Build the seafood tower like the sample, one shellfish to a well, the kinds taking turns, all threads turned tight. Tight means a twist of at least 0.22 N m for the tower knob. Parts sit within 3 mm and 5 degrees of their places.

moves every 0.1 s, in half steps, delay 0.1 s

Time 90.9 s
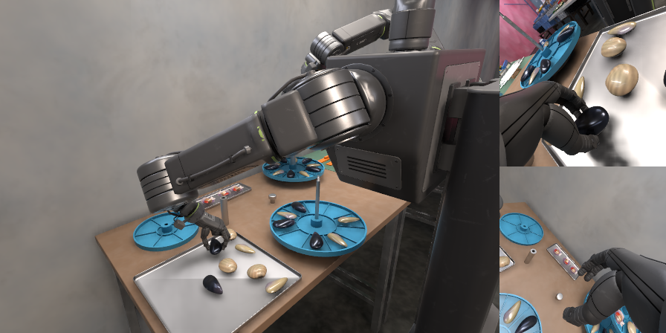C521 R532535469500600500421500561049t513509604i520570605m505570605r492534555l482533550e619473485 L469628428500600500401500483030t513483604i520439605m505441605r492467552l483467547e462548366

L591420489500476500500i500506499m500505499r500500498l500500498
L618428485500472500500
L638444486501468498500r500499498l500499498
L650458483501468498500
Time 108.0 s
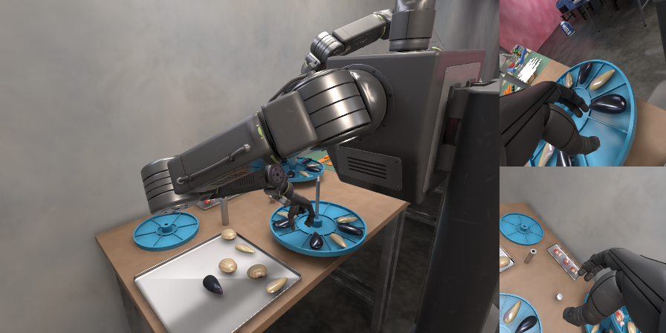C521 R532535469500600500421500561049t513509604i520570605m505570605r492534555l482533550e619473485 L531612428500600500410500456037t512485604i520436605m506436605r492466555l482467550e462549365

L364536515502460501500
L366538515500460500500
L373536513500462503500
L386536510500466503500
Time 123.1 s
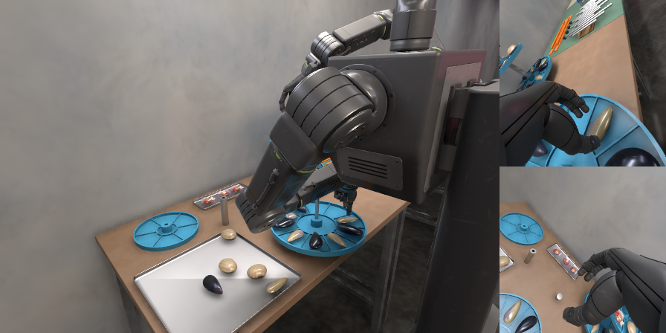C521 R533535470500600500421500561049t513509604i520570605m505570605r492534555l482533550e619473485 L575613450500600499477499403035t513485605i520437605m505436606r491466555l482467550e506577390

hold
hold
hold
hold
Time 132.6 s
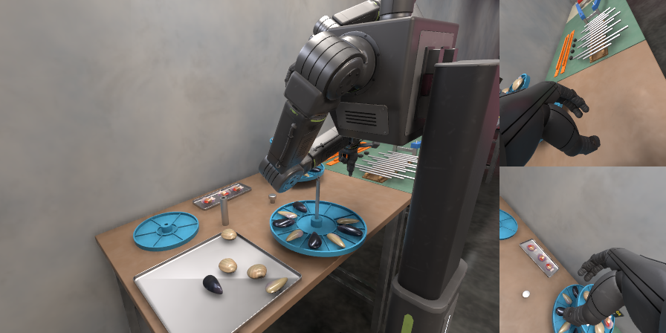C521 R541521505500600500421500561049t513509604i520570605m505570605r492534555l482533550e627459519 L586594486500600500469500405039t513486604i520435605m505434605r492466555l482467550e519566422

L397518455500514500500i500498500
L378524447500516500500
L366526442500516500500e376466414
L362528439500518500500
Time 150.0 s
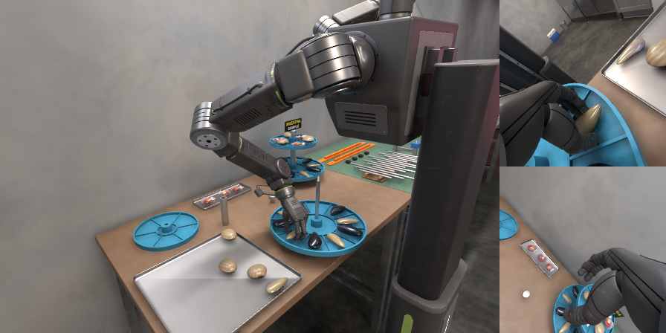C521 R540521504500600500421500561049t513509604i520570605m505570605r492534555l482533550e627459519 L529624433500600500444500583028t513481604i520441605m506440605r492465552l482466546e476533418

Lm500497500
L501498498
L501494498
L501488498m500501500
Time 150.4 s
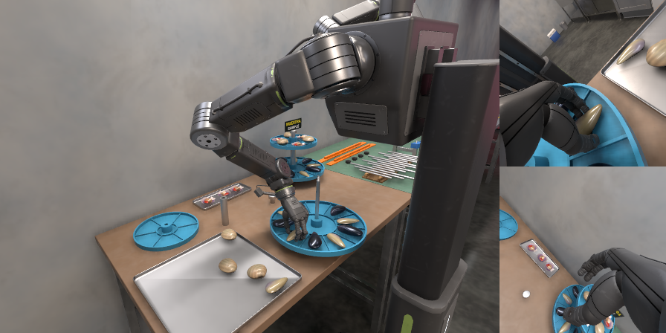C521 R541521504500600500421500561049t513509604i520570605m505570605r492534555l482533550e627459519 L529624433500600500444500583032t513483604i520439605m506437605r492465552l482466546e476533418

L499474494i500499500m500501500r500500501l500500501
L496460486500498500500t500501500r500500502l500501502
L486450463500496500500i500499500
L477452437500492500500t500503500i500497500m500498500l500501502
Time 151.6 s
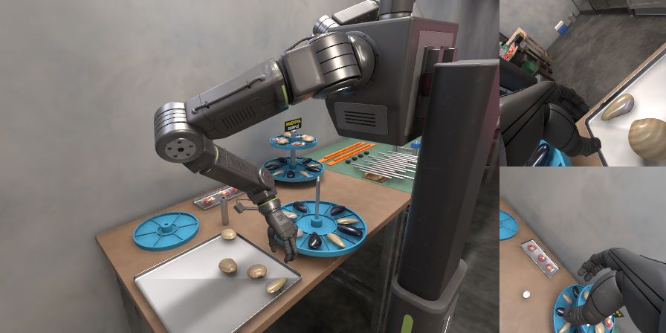C521 R540521504500600500421500561049t513509604i520570605m505570605r492534555l482533550e627459519 L516620402500600501434500575041t513487604i520434605m506433605r492466555l482468550e466528381

L481518454
hold
L498504490
hold
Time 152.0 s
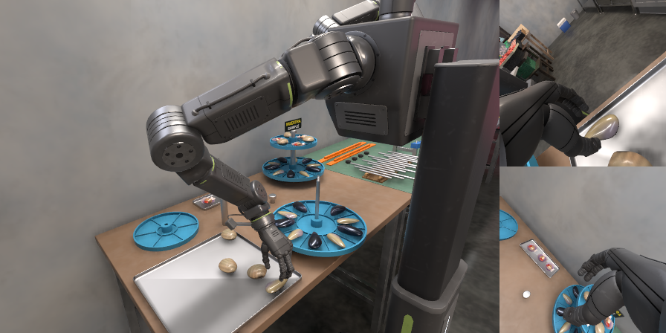C521 R540521504500600500421500561049t513509604i520570605m505570605r492534555l482533550e627459519 L512624393500600500432500573041t513487604i520434605m506433605r491466555l482468550e467528371

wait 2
L503498500
hold
L503506500
L502520501
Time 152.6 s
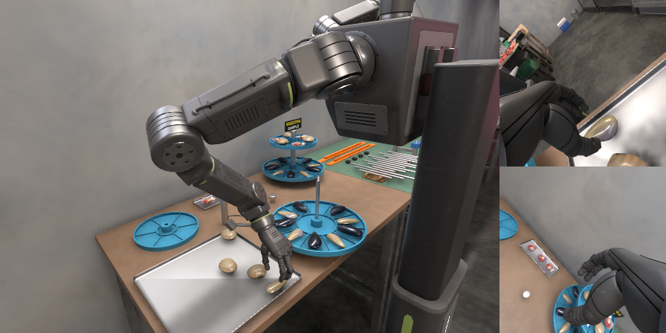C521 R540521504500600500421500561049t513509604i520570605m505570605r492534555l482533550e627459519 L512624393500600500432500573041t513487604i520434605m506433605r491466555l482468550e467528371

L503530503
L502534501
L505532497
L512530489
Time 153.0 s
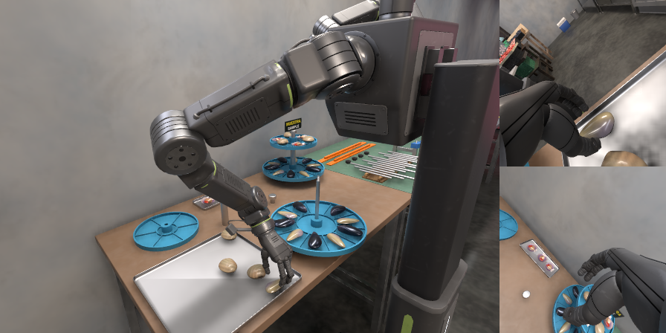C521 R540521504500600500421500561049t513509604i520570605m505570605r492534555l482533550e627459519 L512628393500600500432500573041t513487604i520434605m506433605r491466555l482468550e467530373

L514526486
L514526486
L510522490t500495500i500505500m500505500
hold
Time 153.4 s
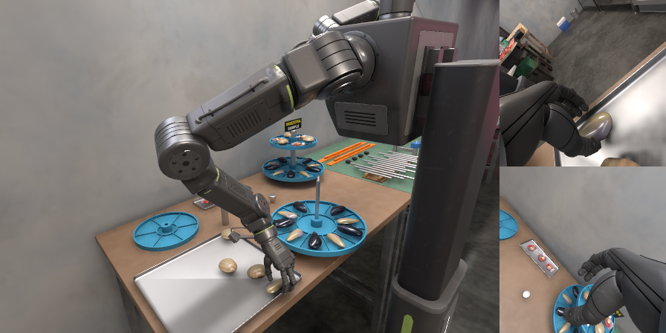C521 R540521504500600500421500561049t513509604i520570605m505570605r492534555l482533550e627459519 L514633391500600500432500573041t513487604i520434605m506434605r491466555l482468550e469533374

L504508495i500499500m500505500
L501504498t500496500i500498500m500499500
Li500503500m500502500l501500499
Lr500500498l501499498
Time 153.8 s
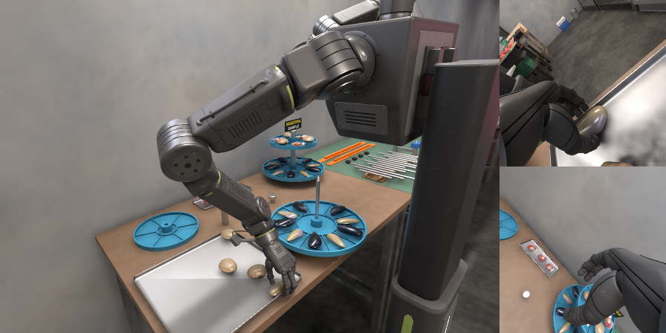C521 R540521504500600500421500561049t513509604i520570605m505570605r492534555l482533550e627459519 L514634391500600500432500573035t513484604i520435605m506436605r491466555l482468550e469535374

Lm500504499l501500498
Lr500500498l500500498
L501498498t500496499r500500498l500500498
L500494500r500499498
L502482501498498499500l500499499e500494484
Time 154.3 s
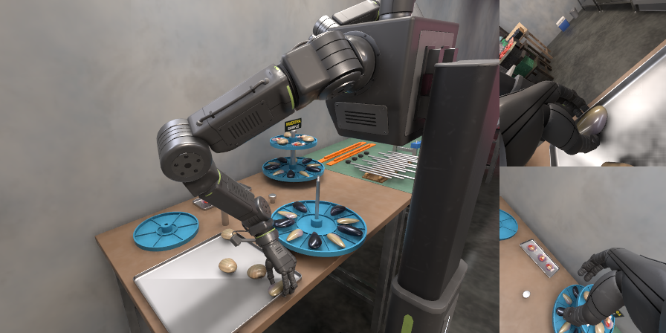C521 R540521504500600500421500561049t513509604i520570605m505570605r492534555l482533550e627459519 L514634391500600500432500573034t513484605i520437606m506437605r492466553l482467548e469535374

L502464504t501496500e497488475
L503444515500494500500t501497500
L505440525500492500500t500497500i500503500
L505456522t500498500i500503500m500502500
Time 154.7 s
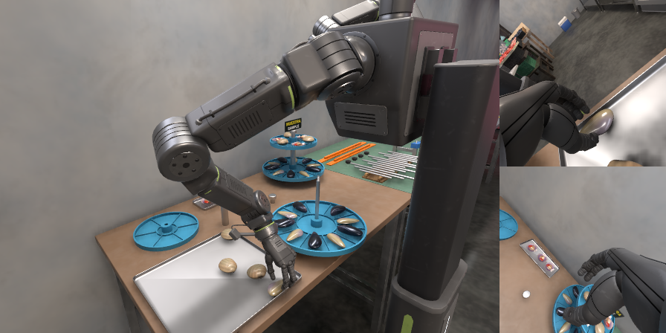C521 R540521504500600500421500561049t513509604i520570605m505570605r492534555l482533550e627459519 L514629392500600500430500572028t513480604i520439605m506440605r492465552l482466547e469533371

Lt500501500i500501500m500499501r500500502l501501502
Lt500501500i500501500m500499501r500501504l500501503
Lt500497500i500503500m500501500r500501502
Lt500498500i500502500m500503500r500500502l500500502
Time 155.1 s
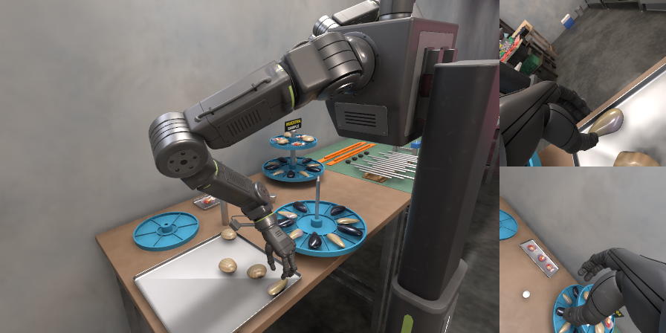C521 R540521504500600500421500561049t513509604i520570605m505570605r492534555l482533550e627459519 L515625395500600500429500570027t513480604i520441605m506439605r492466554l482467549e468531370

Lt500497499i500502499m500503499r500499500l501500500
Lt500501500i500499500m500502500r500500501l501500501
Li500499500
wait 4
L512500492497484497500t500502500i500498500m500498500
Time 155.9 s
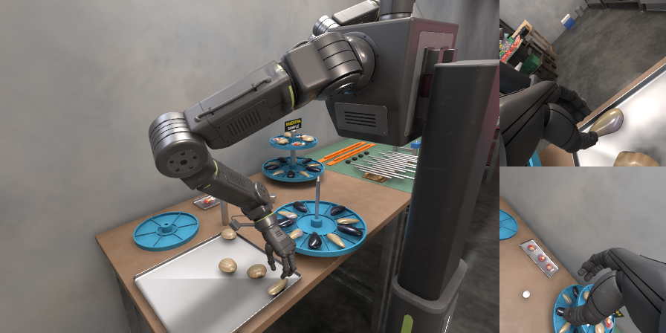C521 R540521504500600500421500561049t513509604i520570605m505570605r492534555l482533550e627459519 L515625394500600500429500570024t513479604i520443605m506443605r492466556l482467550e468531370

L523498485494466492500t500507500i500493500m500492500
L535498477490444487500t500512500i500488500m500487500
L544498471490428481500t500516500i500484500m500484500
L548498467491420480500t500514500i500487500m500487500
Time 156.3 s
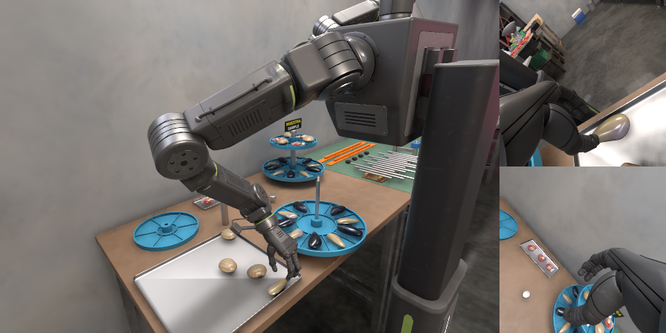C521 R540521504500600500421500561049t513509604i520570605m505570605r492534555l482533550e627459519 L517624393503600497420504560036t513485604i520436605m506436605r492466556l482467550e469531367

L549496465492420478500
L544496469495432481500
L537498474497446485500
L525508482498466490500
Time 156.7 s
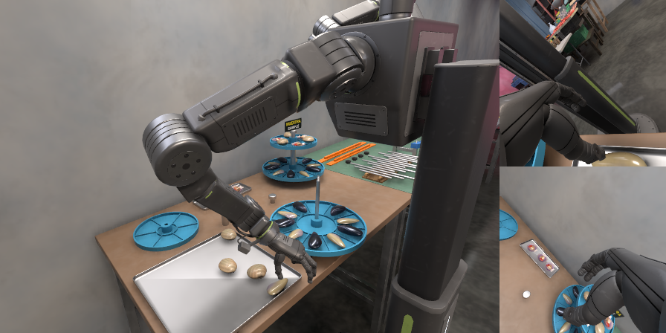C521 R540521504500600500421500561049t513509604i520570605m505570605r492534555l482533550e627459519 L525624388516599496404517522063t513498604i520423605m506423605r492466556l482467550e472529357

L514520489
L507528495
L504530498
L502522501
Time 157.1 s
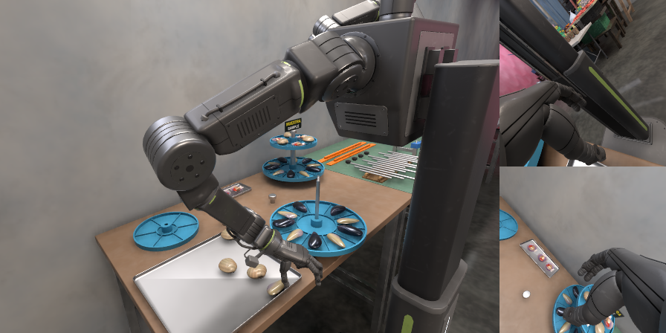C521 R540521504500600500421500561049t513509604i520570605m505570605r492534555l482533550e627459519 L528626386521598498403521508063t513499604i520423605m506423605r492466556l482467550e473530354

hold
L497506503
L494504508
L490504512
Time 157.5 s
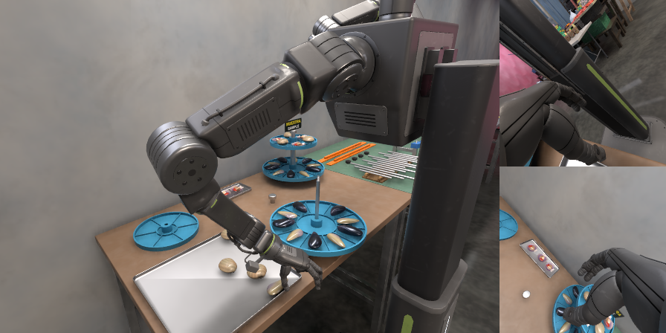C521 R540521504500600500421500561049t513509604i520570605m505570605r492534555l482533550e627459519 L528629386521598498403521508063t513499604i520423605m506423605r492466556l482467550e473532355

L489504514
L489504514e495502516
L489506514
L491510511
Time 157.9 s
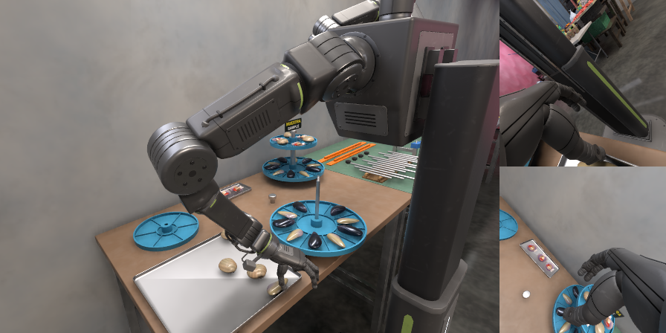C521 R540521504500600500421500561049t513509604i520570605m505570605r492534555l482533550e627459519 L526630388521598498403521508063t513498604i520423605m506423605r492466556l482467550e473532356

L492512509
L492510509
L491506511
L490504512
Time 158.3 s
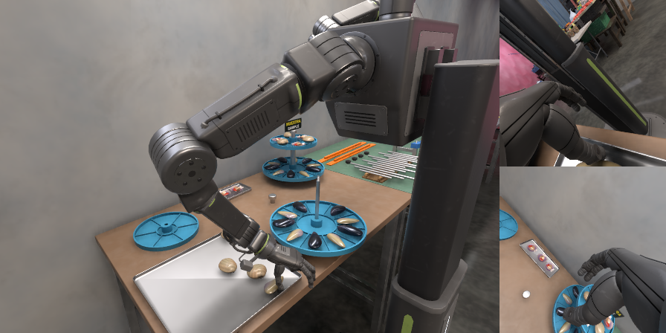C521 R540521504500600500421500561049t513509604i520570605m505570605r492534555l482533550e627459519 L525631390521598498403521508063t513498604i520423605m506423605r492466556l482467550e473533359

L490500512
L496490507
L499478502502500501500
L490470502502500507500
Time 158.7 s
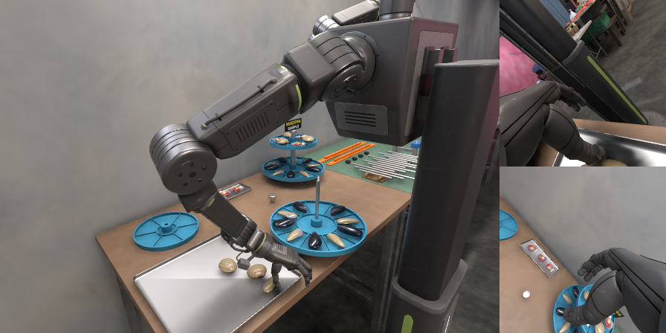C521 R540521504500600500421500561049t513509604i520570605m505570605r492534555l482533550e627459519 L523632392521598498403521508063t513499604i520423605m506423605r492466556l482467550e473534360

L475468508501500514500
L455464517502500523500
L443460523503500528500
L443462523502500530500
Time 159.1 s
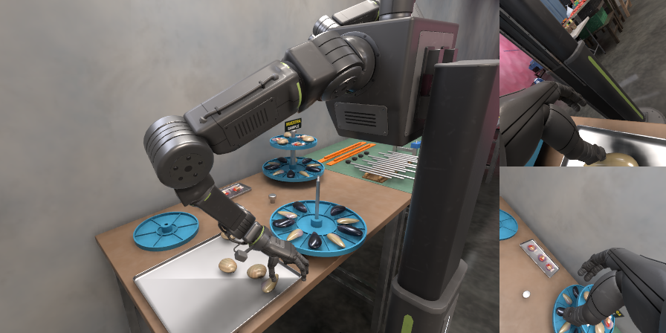C521 R540521504500600500421500561049t513509604i520570605m505570605r492534555l482533550e627459519 L520627393515599499401515508063t513499604i520423605m506423605r492466556l482467550e472529357

L452466520503500525500
L469478513502500517500
hold
hold
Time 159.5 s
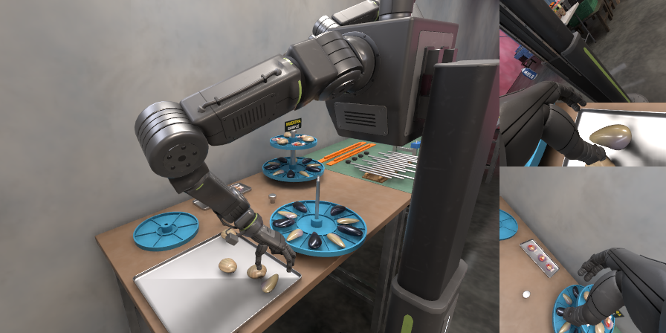C521 R540521504500600500421500561049t513509604i520570605m505570605r492534555l482533550e627459519 L511622396501600500400501508063t513499604i520423605m506423605r492466556l482467550e471524355

hold
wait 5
L504498501
hold
hold
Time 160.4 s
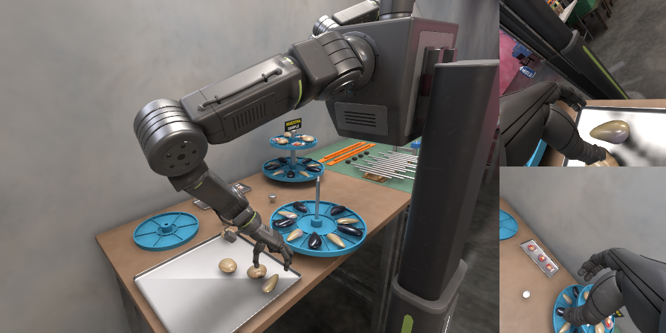C521 R540521504500600500421500561049t513509604i520570605m505570605r492534555l482533550e627459519 L510621396500600500400500508063t513499604i520423605m506423605r492466556l482467550e470523354

L503500500
hold
L501500498
L496502492500508500500t500493500i500505500m500506500
L488506480500522500500t500488500i500511500m500511500
L482518472500540500500t500496500i500501500m500501500l500500499
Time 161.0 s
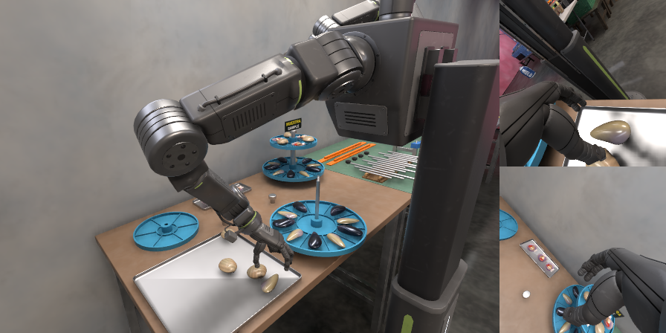C521 R540521504500600500421500561049t513509604i520570605m505570605r492534555l482533550e627459519 L510621396500600500400500509061t513498604i520424605m506424605r492466556l482467550e470523355

L481534469500554500500t500495500i500502500m500502500r500500498l500500498e491518536
L485546475499556502500i500504500m500504500r500499500l500500499e492530548
L491552485499548502500t500496500i500504500m500505500r500500501l500500501
L495548493499532502500i500505500m500505500r500500501l500500501
